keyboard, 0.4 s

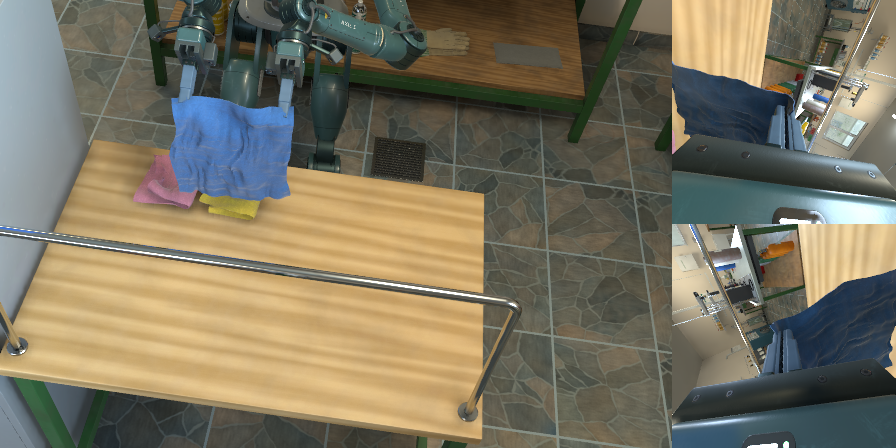R -213 1051 1097, -9 46 -88, 5 89 46, 2. L -27 1055 1078, -10 47 -88, -6 -88 -46, 2. Base. Camera 2210, 6 79 61, 100 -7 0

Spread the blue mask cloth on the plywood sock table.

R> d1 x1 L> x1 B 73 55 0.1
